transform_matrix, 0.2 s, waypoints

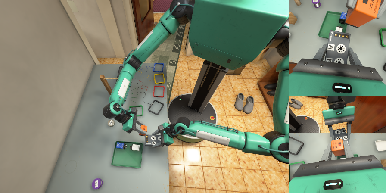R 625 -113 218, -23 64 -73, 75 60 28, 34. L 620 -43 130, 56 -45 -70, -74 -65 -18, 65. Camera 759 97 922, -36 -40 -84, -63 77 -10
right matrix: -0.619 0.749 -0.234 0.625 0.482 0.598 0.640 -0.113 0.620 0.284 -0.732 0.218; gripper: 0.034
left matrix: 0.370 -0.743 0.558 0.620 -0.617 -0.645 -0.451 -0.043 0.695 -0.177 -0.697 0.130; gripper: 0.065

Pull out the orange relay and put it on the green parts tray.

right matrix: -0.759 0.624 -0.185 0.645 0.446 0.705 0.552 -0.114 0.475 0.336 -0.813 0.199; gripper: 0.025
left matrix: 0.518 -0.593 0.617 0.629 -0.505 -0.794 -0.339 -0.037 0.690 -0.136 -0.710 0.121; gripper: 0.055
